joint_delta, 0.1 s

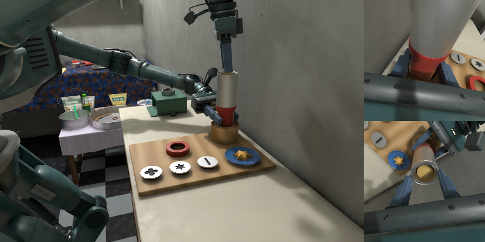R joints 115 16 -112 64 -69 85 -115, 584 -113 230, 12 -5 -99, 37 93 0, 49. L joints 66 11 -81 54 -31 38 -89, 587 -119 81, 13 -96 -25, -99 -14 0, 47. Torso joints 344. Base. Camera 265 -712 352, 28 88 -39, 95 -31 -3

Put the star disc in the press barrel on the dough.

R531549498570516505486517 L500498499496500501501492
